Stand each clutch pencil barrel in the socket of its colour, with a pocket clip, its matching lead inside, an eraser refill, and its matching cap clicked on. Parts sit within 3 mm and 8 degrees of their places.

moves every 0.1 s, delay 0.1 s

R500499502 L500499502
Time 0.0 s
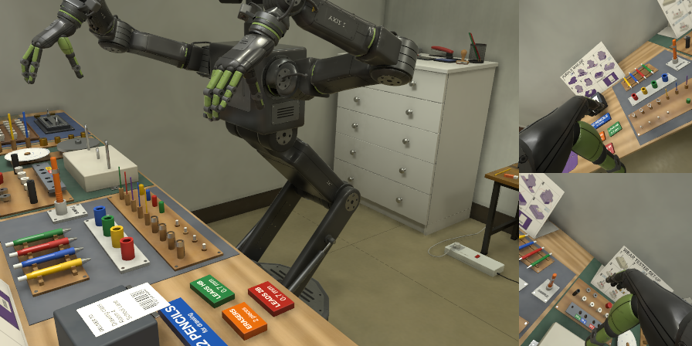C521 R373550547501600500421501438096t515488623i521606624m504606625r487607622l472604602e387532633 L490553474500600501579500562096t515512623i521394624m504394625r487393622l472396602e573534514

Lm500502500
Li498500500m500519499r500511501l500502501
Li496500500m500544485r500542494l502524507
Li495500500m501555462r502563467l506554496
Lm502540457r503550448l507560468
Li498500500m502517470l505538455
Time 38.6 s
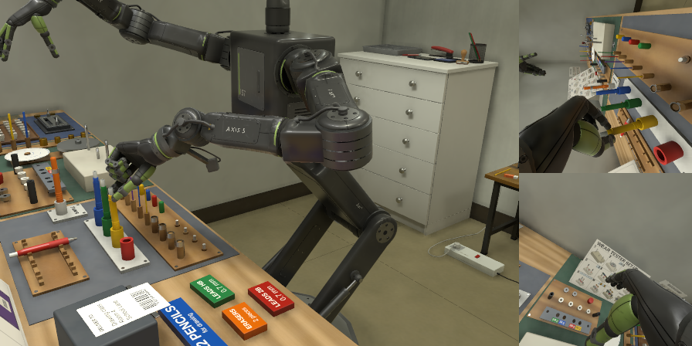C521 R355538556501600500411501455096t515488623i521606624m504606625r487607622l472604602e406525629 L427596474439567458557500418003t515468624i517443626m507456570r490460562l479461556e537556442

L490476498t500506500i499489499m500500502r500500502l500500502
L478490494503500496500t500502500i499493500e476493499
L466508489507500491500m500500502r500500502l500500502
L459519487508500489500m500500502r500500502
L458523487507500489500i500501500
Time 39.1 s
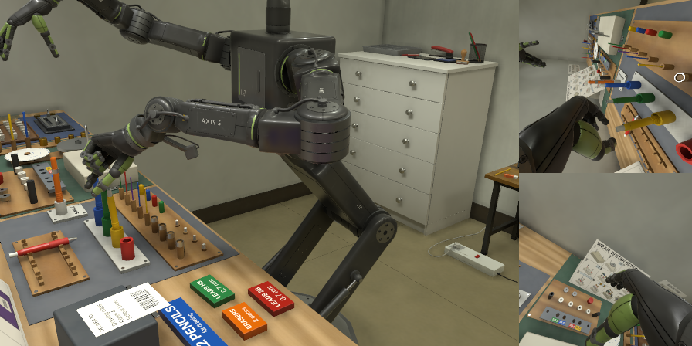C521 R355538557501600500411501455096t515488623i521606624m504606625r487607622l472604602e406524629 L416593470445575463557501418015t515474624i515432626m507456572r490460565l479461559e528553442

L458524486506501490500m499500502
L458524486507500491500
L459524486507500491500
L460523487506500491500
L465520488505500492500
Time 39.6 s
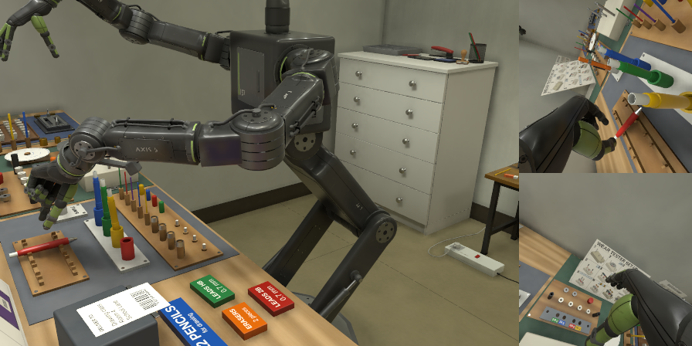C521 R355538556501600500411501455096t515488623i521606624m504606625r487607622l472604602e406524629 L393607463460588473556501417014t515474624i515432626m506457574r490460566l478461559e502559449

L471518490505500493500
L481516493503499495500
L492513497501499498500
L499508498
L502503499
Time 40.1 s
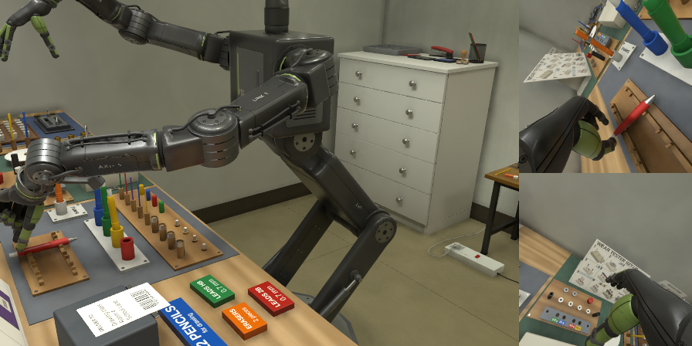C521 R355538557501600500411501455096t515488623i521606624m504606625r487607622l472604602e406524629 L382617459469593479557500417014t515474624i515432626m506457574r490460566l478461559e481562463

hold
hold
hold
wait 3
L501503500t500495500i500507500
L501507500
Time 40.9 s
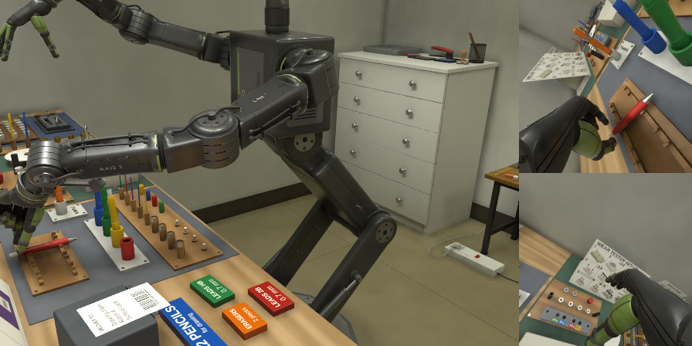C521 R355538557501600500411501455096t515488623i521606624m504606625r487607622l472604602e406524629 L382617459469593479557500418014t515473624i515432626m506457574r490460566l478461559e481563463

L501509501t500495500i501507500
L501508501t500496500i501507500
L501505501t500496500i501507500
Lt500496500i501507499
Lt500498499i500504498
